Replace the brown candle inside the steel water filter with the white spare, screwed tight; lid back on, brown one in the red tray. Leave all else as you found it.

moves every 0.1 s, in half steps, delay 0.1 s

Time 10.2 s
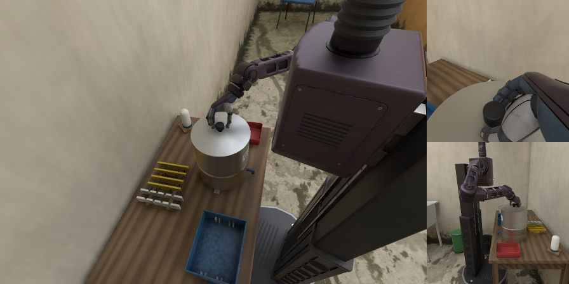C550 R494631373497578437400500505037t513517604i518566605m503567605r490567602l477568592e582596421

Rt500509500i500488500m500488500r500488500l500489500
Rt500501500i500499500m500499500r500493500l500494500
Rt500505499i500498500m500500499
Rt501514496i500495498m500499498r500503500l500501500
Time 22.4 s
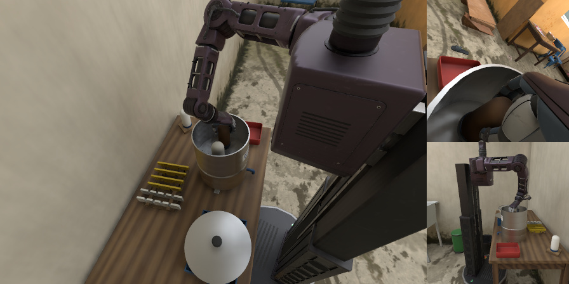C550 R496650385500600500585500553040t513514604i518566605m504568605r489562602l477563592e500557406

R502498493500408500500t499506499i500497500m500498500r500499500
R503498495500440500500t500499500i500502500m500501500r500501500l500501500
R505500496501484502500t500497500i500503500m500503500r500503500l500504500
R503500497501524502500t499496500i500505500m500505500r500506500l500506500
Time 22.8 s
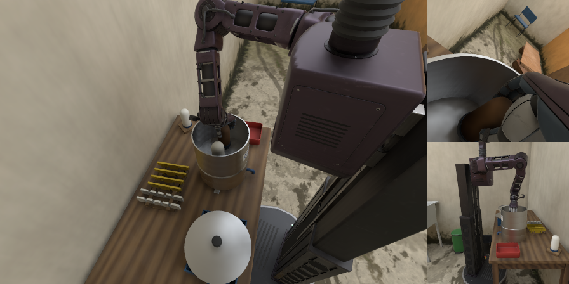C550 R496650384500600499537500593042t513512605i519566605m504568606r489562602l477563592e495553400

R502500499500568500500t499492500i499508500m500507500r500511500l500510500
R500500500500600500500i499505500m500503500
R500500500500618500500t500497500i499502500l501504500e532522544
R502500499500622500500m500499500
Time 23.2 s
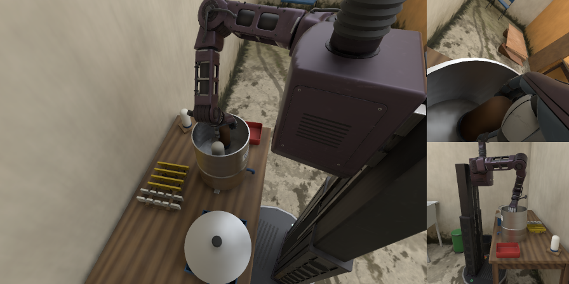C550 R496650384500600500568500573056t513505605i518574606m504575606r489572602l477573592e498556403

R503498497500622500500l500501500e541516549
R506500498500622500500
R503498497500622500500l500502500e561512556
R502498496498622501500
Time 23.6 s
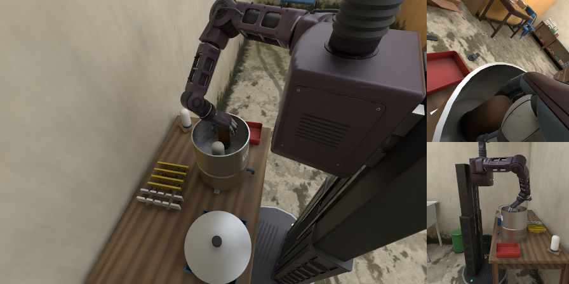C550 R496650384500600501600500499056t513505605i518573606m504574606r489573602l477574592e506559413

R502500496498620501500e595536566
R503502495500620500500e615548568
R505500496500622500500
R503498497500622500500
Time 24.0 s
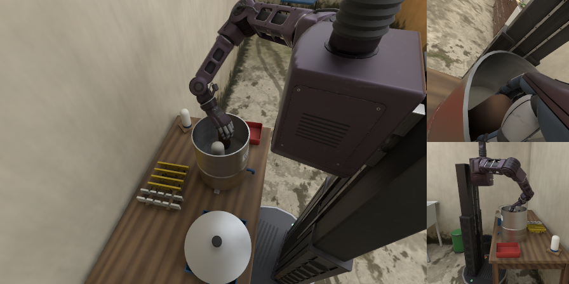C550 R497650384500600500566500425056t513505605i518573606m504574606r489573602l477575592e523566425

R502498496498620501500
R500498494498618501500e596500527
R500500494500602500500e581502518
R500500494500584500500
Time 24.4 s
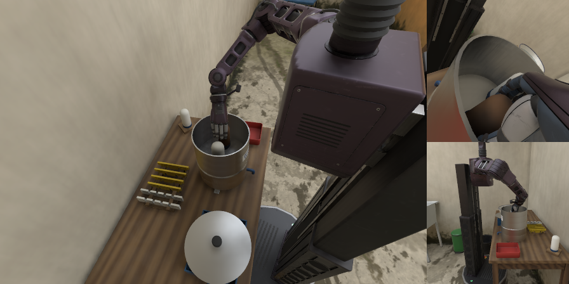C550 R497650384500600500490500401056t513505605i518573606m504574606r489573602l477575592e543567432

R500500494500572500500e542498506
R499498493498570501500e549516503
R501498492498570501500e572546499
R500500494500572500500
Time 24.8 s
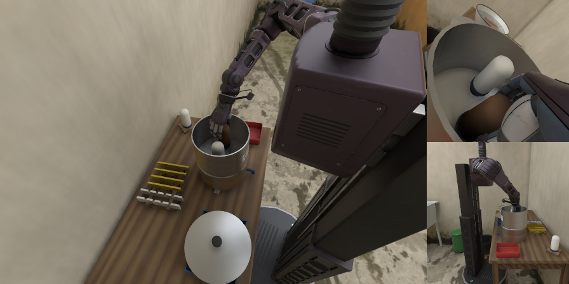C550 R497650384500600500440500420056t513505605i518573606m504574606r489573602l477575592e553568434

R500500500502572499500t500507500i500494500m500493500r500493500l499494500
R497500500501574502500t500504500i500499500m500499500r500495500l499496500
R496498498501570502500t501515499i500493500m500496499r500495500l500496500
R496498498500546503500t500504500m500494500r500495500l500497499
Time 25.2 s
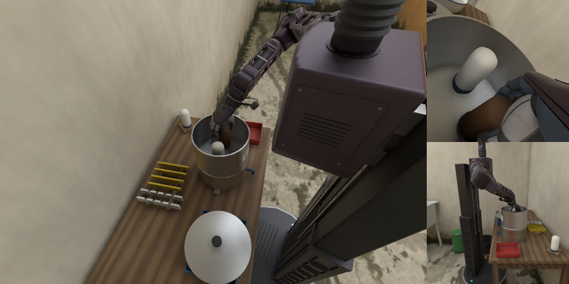C550 R497650383501600500410501457048t513509605i518570606m504570606r489569602l477570592e565579432

R496498498500520500500t500499500m500495500r500495500l500496500
R496500498500504500500i500501500m500498500l500496500
Rt501514498i500494499m500498499
Rt503529494i500487498m500496499
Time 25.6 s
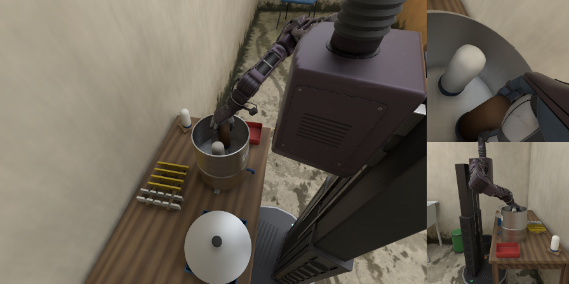C550 R497650383500600500403500477045t512509605i518567606m504567606r489564602l477566592e566583431

R502500499500480500500t503537489i499482496m500492498
R500500497500452500500t503534490m500491498
R499500496500432500500t503534489i499479495m500488497r500497500l500497500
R497500497500426500500
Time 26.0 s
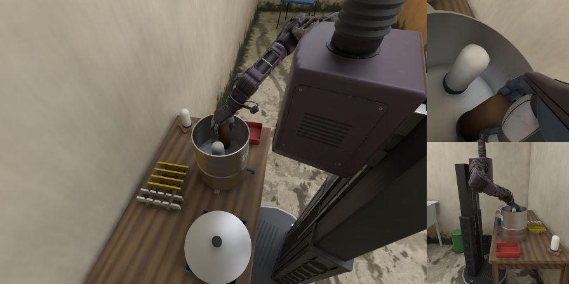C550 R497650383500600500407500464041t512514604i517567605m503567605r489563602l477565592e566580431

R499500496500426500500t503531490i500480496
R499500498500426500500t502527492i500483497m501490498
R499500498502426499500t502525494i500486498m501491498e449476501
R499500498502426499500t501523495m501492499
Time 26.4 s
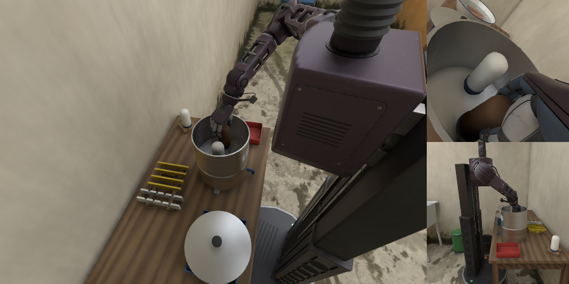C550 R497650384500600500436500423040t512513604i518567605m503567605r489561602l477562592e556571434

R500498497500420500500t500521496i499486498
R502500499499406498500t500520496i499487498m501493499
R500500500500390500500t500520496
R500500500500378500500e408512475
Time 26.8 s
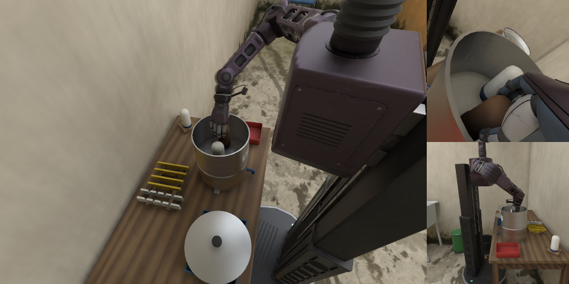C550 R497650384500600500484500401041t513513605i518567605m503567605r489561602l477562592e548572433

R499498498500376500500t501523495i499486498m500492498e398498469
R499498498500376500500t501526494i499484498m500491498e392482463
R499498498500376500500t501527493i499483497e386466452
R499498498501378502500m501491498e391452445
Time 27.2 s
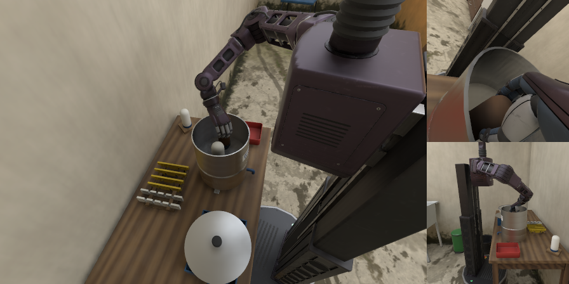C550 R497650384500600499562500422041t513513604i517567605m503567605r489561602l477562592e529572427

R499498498503376500500e397448437
R499500498503376500500e405446431
R499500498503378500500e423454431
R500498500501378502500t500525494i500484497e441466443
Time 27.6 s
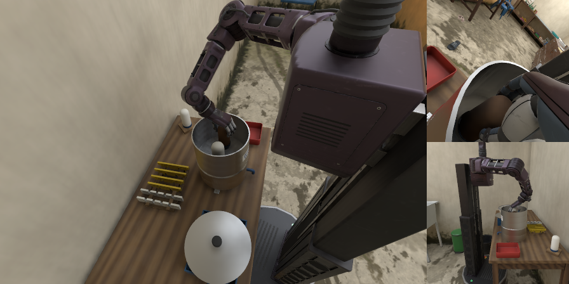C550 R496650384500600500600500493041t513513604i517567605m503567605r489561602l477562592e509563415

R499498498500376500500
R499500498500378500500t501524494i500485497m501491498e462478451
R499500498500384500500t501518497i500489499m501493499
R500498497500410500500t501506500i500497500m500498500
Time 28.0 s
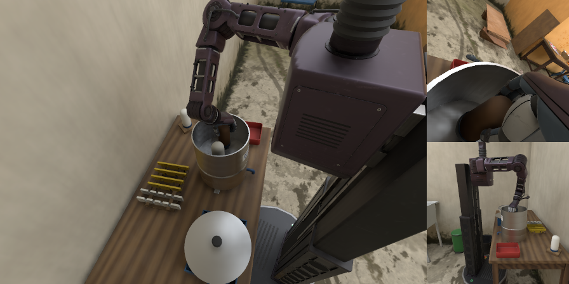C550 R496649384500600500572500570041t511513604i518567605m503567605r489561602l477562592e499557405

R500498497500444500500t501499500i500502500m500501500r500501500l500501500
R500500500500486500500t500497500i499503500m500503500r500504500l500504500
R500500500500524500500t500496500i500505500m500505500r500506500l500506500
R500500500500568500500t500492500i500507500m500508500r500512500l500511500
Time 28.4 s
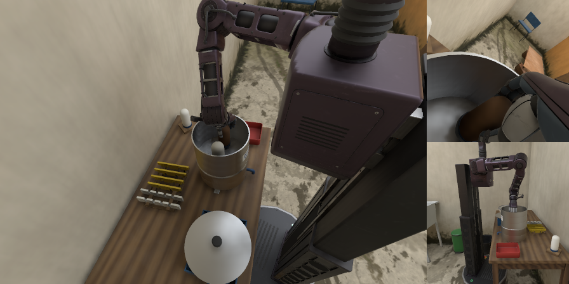C550 R496649384500600500536500593045t511510605i518568605m503568606r489562602l477563592e496554401

R502500499500602500500t501494500i500503500m500504500l500509500
R502500499500620500500t501497500m500501500e529522541
R502500499500624500500t501501500
R503500497500624500500e542514546
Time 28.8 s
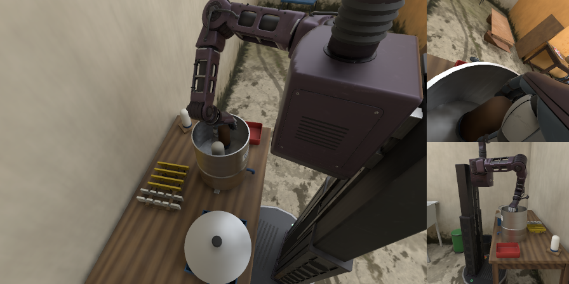C550 R496649384500600500582500558057t512504605i518573606m503574606r489573602l477575592e500558407

R505500496500620500500
R503498497500620500500
R503498497500622500500
R503500497500622500500e589524561
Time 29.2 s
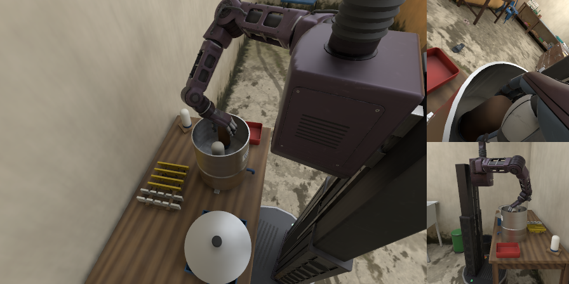C550 R497649384500600500598500478055t512505605i518573606m503573606r489574602l477575592e510561416

R502500496501620502500e603530560
R502500496498620501500
R503500495498622501500
R502498496500622500500
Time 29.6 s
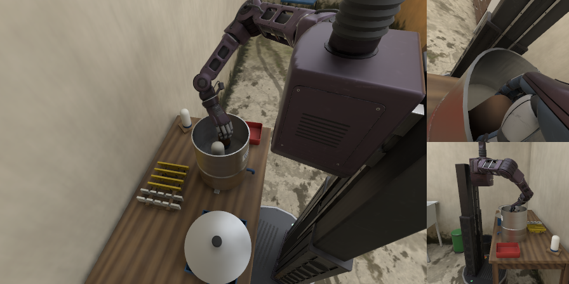C550 R497649384500600500549500413055t512505605i518573606m503573606r489574602l477575592e529566428

R500498494500620500500e601506527
R500498494501600502500
R500500494501580502500
R500500494500568500500e532486507
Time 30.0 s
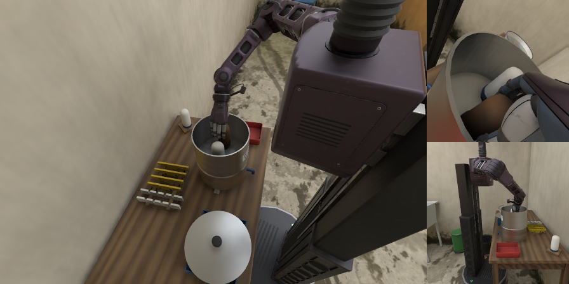C550 R497649384500600500473500404055t512505605i518573606m503573606r489574602l477575592e547567433

R499500493498566501500e544508505
R501498492497566500500e567542501
R500498494500568500500
R500500500502572499500t500502500i500497500m500496500r500496500l500498500
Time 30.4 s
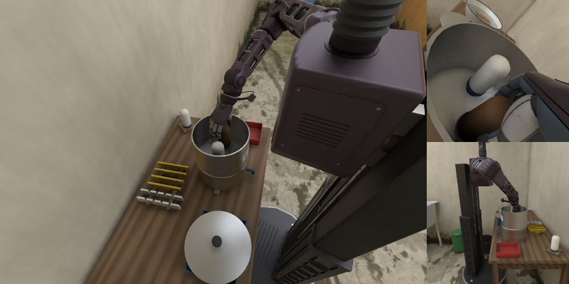C550 R497649383500600500433500425055t512505605i518573606m503573606r489574602l477575592e555568434

R497500500501574502500t500504500i500496500m500495500r500495500l500495500
R496500498501574502500t501511500i500495500m500497500r500495500
R496498498501554502500t500506500i500495500m500495500r500495500l500497500
Ri500496500m500494500r500495500l500496500
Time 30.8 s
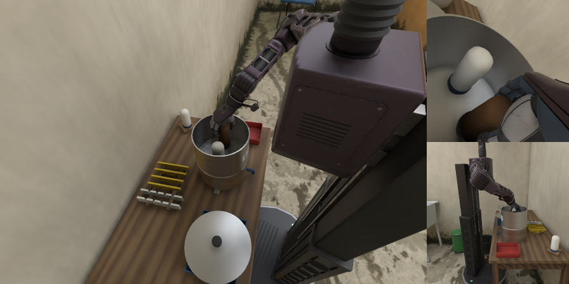C550 R497649383501600500406501466047t512509605i518569606m503569606r489569602l477570592e565580432

Rt500498500i500500499r500495500l500496500
R499500498t501509499i500496499m500498499r500496500l500495500
R500500500500500500500t503524495i500490498m500496498
Rt504536489i499483497m500493497
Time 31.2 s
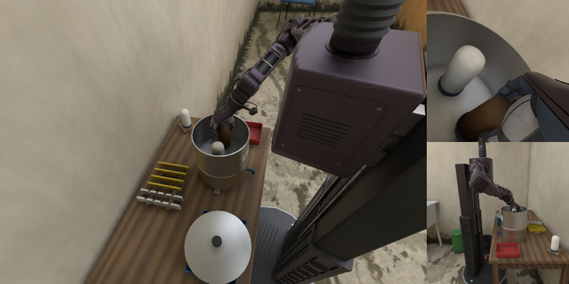C550 R497649383500600500403500476044t512510605i518567605m503566606r489564602l477566592e566582431

R499500498500490500500i499483497m500491497
R497500497500462500500t503534489i499480496m501488497r500497500l500498500
R497500497500436500500t503533490
R499500496500426500500t502531491m501488498
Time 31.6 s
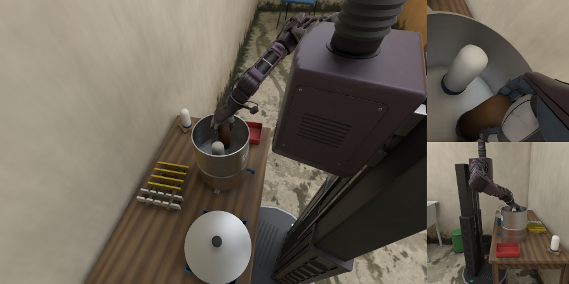C550 R497649383500600500405500467040t513514604i518567605m503567605r489562602l477563592e566580432

R499500496500424500500t502528492i499482497m501490498
R499500498500426500500t501525494i499485498m500491499
R497500500500426500500t501521495i499487498m501492498e450470503
R499500498502426499500t501519496i500488499m501493499e468508496
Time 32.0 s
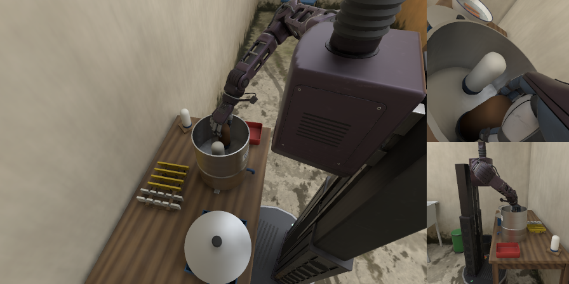C550 R497649384500600500433500426041t513513605i518567605m503567605r489560602l477562592e557570434

R500500497500424500500t499517497i500488499
R502500499499412498500t499518497
R500500500499394498500t499521496i499487498
R499500498500380500500t500523495i499486498m500492499
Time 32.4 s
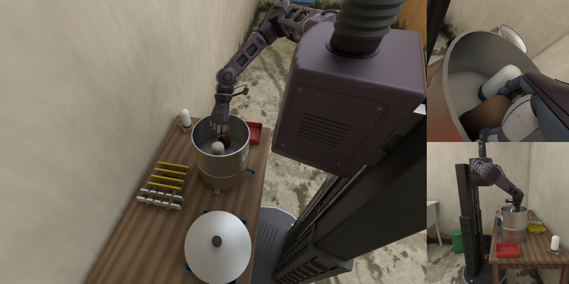C550 R497649384500600500479500402041t513513605i518567605m503567606r489560602l477562592e550572433

R499500498500378500500t501524494m500491498e400500472
R499500498500378500500e395486466
R499500498503376500500e384464456
R499500498501376502500e384448446
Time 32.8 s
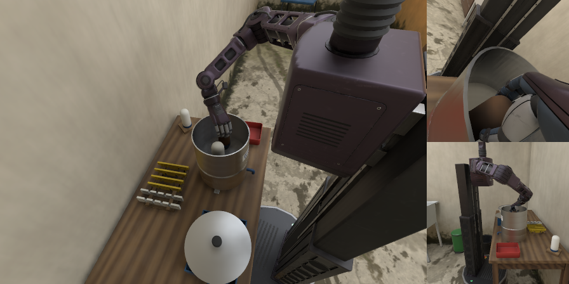C550 R497649384500600499557499418041t512513605i518567605m503567606r489560602l477562592e531573428

R499500498503376500500e390444438
R499500498503378500500e405448434
R499500498501378502500e419454435
R499500498501376502500t500523495e428452430
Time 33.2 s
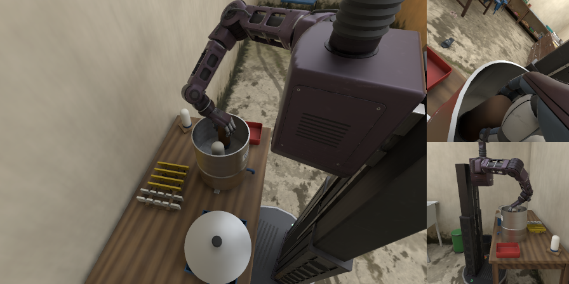C550 R496649384500600500599500487041t513513604i518567605m503567606r489560602l477562592e510563417

R499500498501378502500e440460433
R499500498501376502500
R499500498500380500500t500520496i500487498m501493499r500498499
R499500498500400500500t500509499i500494500m501497500r500499500e476482465
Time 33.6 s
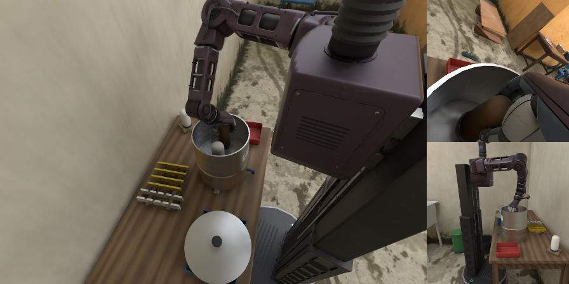C550 R496649384500600500576500565041t512513605i518567605m503567605r489560602l477562592e499555404

R499500498500432500500t501500500i500501500m500501500r500501500
R500502497500474500500t501498500i500503500m500503500r500503500l500503500
R499502498500512500500t501497500i500505500m500505500r500505500l500505500
R500500500500556500500t500492500i500508500m500508500r500512500l500510500
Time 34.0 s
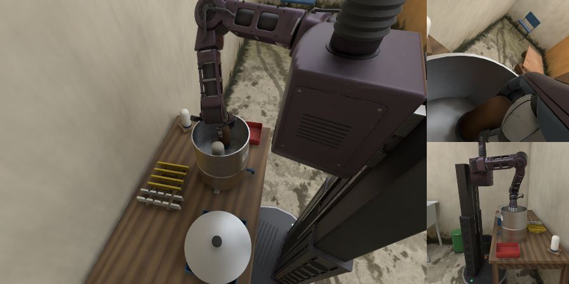C550 R496649384500600500535500593045t512511605i518568606m503568606r489560602l477563592e495553399

R501500502500594500500i500505500m500504500r500512500
R503500500500616500500t500496500i500501500l500506500e528520539
R503500497500622500500t501500500
R503498497500624500500l500502500
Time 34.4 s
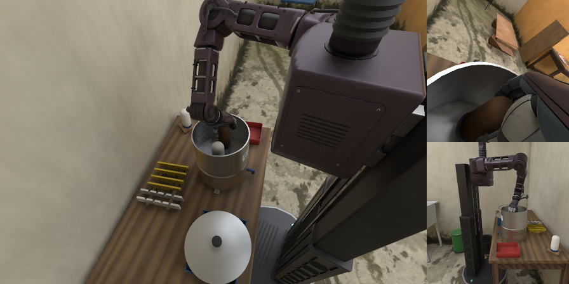C550 R496649384500600500578500563057t512504605i518574606m503574606r489573602l477573592e499555404

R503498497500622500500e549516555
R503500497500622500500t500501500
R502500496500622500500
R502500496498622501500e591538567
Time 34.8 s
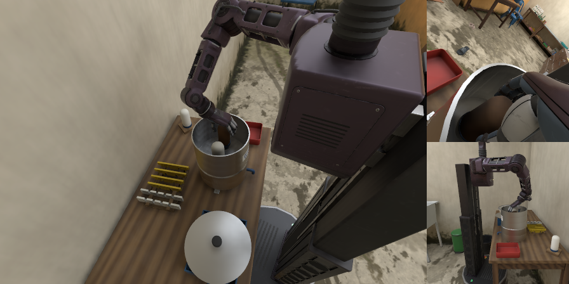C550 R497649384500600500599500484056t513505605i518573606m503574606r489574602l477574592e508559415

R503498497498620501500e609546567
R504500499500620500500
R503500497500622500500
R500498494501620502500
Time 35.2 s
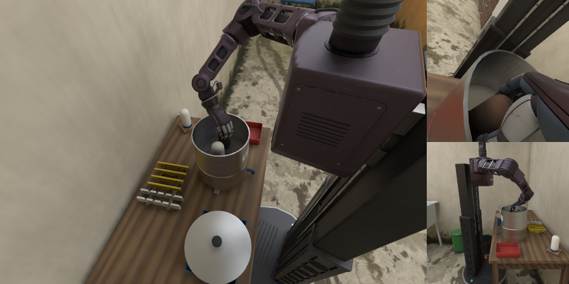C550 R497649384500600500554500416055t513505605i518573606m503574606r489574602l477574592e527566427

R502498493501620502500e604506530
R502498493500606500500e591510520
R500500494498588501500
R499500496500574500500
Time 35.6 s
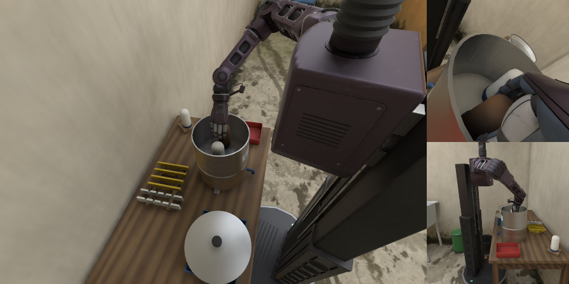C550 R497649384500600501477501403055t513505605i518573606m503574606r489574602l477574592e546567433

R500500494500570500500e539504503
R501498492499570498500e564536501
R500500494498572501500e581566494
R499500498501572502500t500503500i500498500m500496500r500496500l500499500
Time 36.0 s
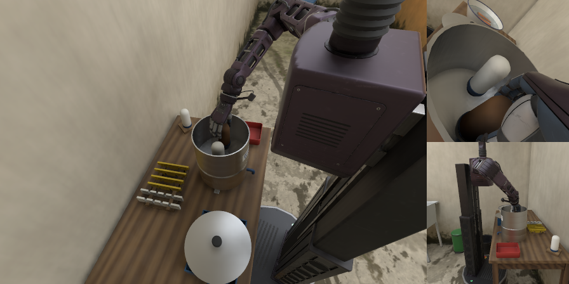C550 R497649383501600500434500425055t513505605i518573606m503574606r489574602l477574592e555569434

R497500500501574502500i500496500m500494500r500495500l500495500
R496498498501574502500t500511499i499495499m501497499r500495500l500496500
R496498498501556502500t500504500i500496500m500495500r500495500l500497499
Rt500504500i500495500m500495500r500495500l499497498
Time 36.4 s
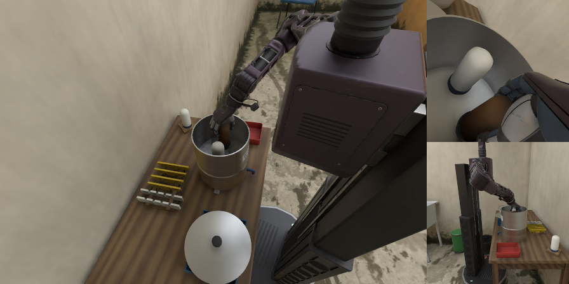C550 R497649383501600500406500465047t513509605i518570605m503569606r489569602l478568593e566580432

Rt500499500i500499500r500495500
R499500498500500500500t501507499i500497499m500499499r500496500l499498499
Rt502521497i499491499m500496499
R502500499500490500500t503533492i499485498m500493498
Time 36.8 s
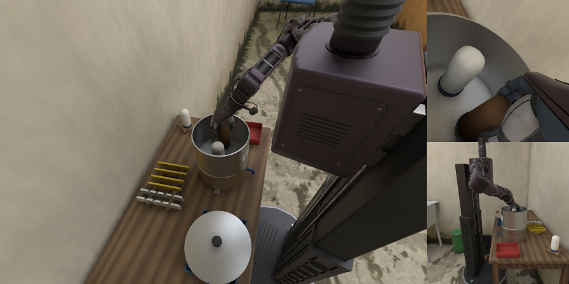C550 R497649383500600500403500477044t512510604i518567605m503567606r489564602l477565592e567583431

R500500497500462500500t504535490i499483497m501491498
R499500498500436500500t503534489i500480496m501488497r500497500l500498500
R497500497499426498500i500479496m501487497l500497500
R497500497499424498500t502531490i499480496e442438515
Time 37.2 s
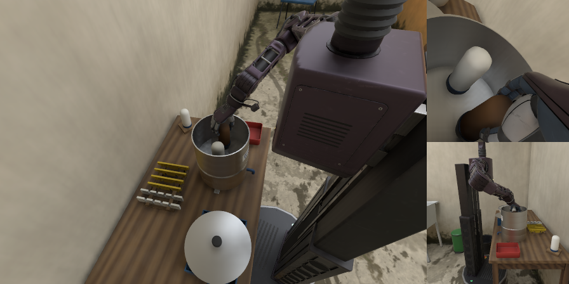C550 R497649383500600500410500456040t513514605i518567605m503567605r489562602l477564592e565579432

R497500497500426500500t502528492i499482497m501489498
R497500500503428500500t502525493i499485497m501490498e446464504
R499500498503426500500t501522495i500487498m501492498
R499500498500424500500t499519496i499489498m500493498
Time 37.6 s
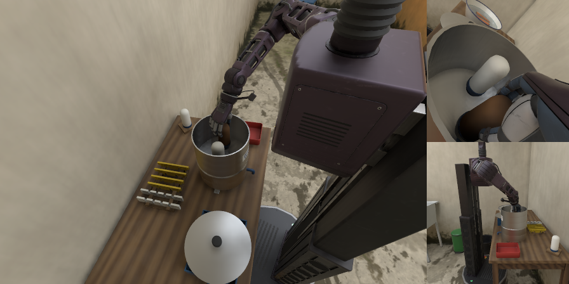C550 R497649384500600501442500418040t514513605i518567605m503567605r489560602l477561592e555569434

R500500500499412498500t499517497m500493499
R500500500499394498500i499489499
R499500498499380498500t499518496i500488498
R499498498500376500500t499523495i500485498m501491498e402506470
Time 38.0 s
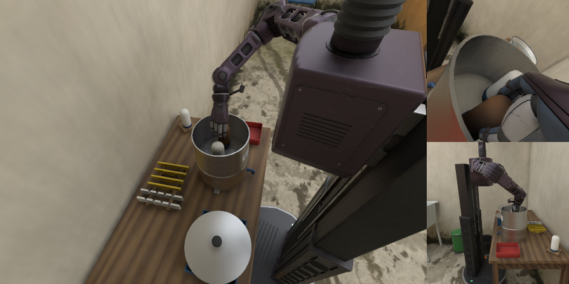C550 R497649384500600500497500400041t513513605i517568605m503567606r489560602l477561592e545571432

R499498498502376499500t500526493i500484497m501490497e398488466
R499498498503376500500t500527493e386470455
R499498498502376499500i499484497m501490498e387454446
R499498498502374499500e388444435
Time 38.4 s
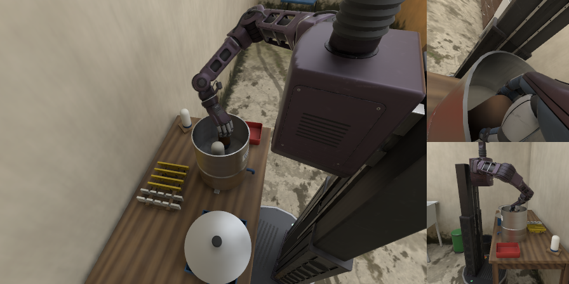C550 R497649384499600499572500430041t513513604i518567605m503567605r489560602l477561592e526570426

R499498498503376500500t500526493e405452434
R499498498503376500500e415450430
R499498498503376500500t500524494i499485498
R499498498503374500500m501490498e448472445
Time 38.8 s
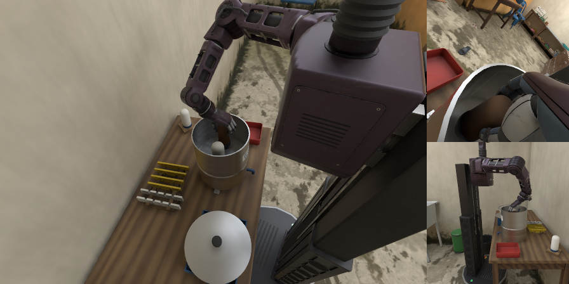C550 R496649384500600499600500507041t512514604i518567605m503567606r489560602l477561592e507560414

R500498497500376500500t501523495r501497499e461474454
R500498497500380500500t501520495i500487498m501492498
R500498497500400500500t500510499i500495500m500496500r500499500
R499498498501432502500t500501500i500501500m500501500r500501500
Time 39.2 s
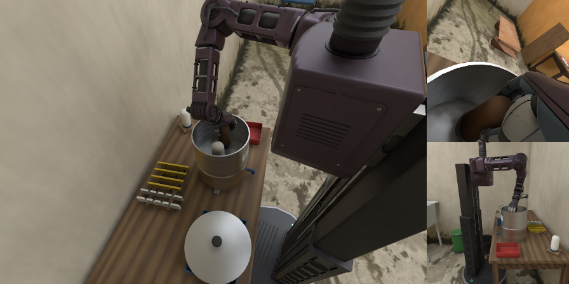C550 R496649384500600499561500579041t511513605i518567605m503567606r489559602l477561592e498555404

R499498498501474502500t500498500i500503500m500503500r499504500l500503500
R499498498500512500500t500497500i500505500m500505500r500506500l500505500
R500500500500556500500t501492500i500508500m500508500r500513500l500513500
R503500500500590500500i500504500m500504500
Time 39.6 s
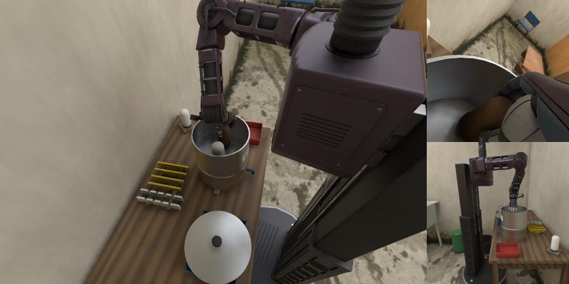C550 R496648384500600500539500592047t511510605i518569605m503570606r489563602l476564592e497554401

R503500500500612500500t501496500e526520533
R502500499500620500500t501500500
R503500497500620500500
R503498497500618500500e547516549
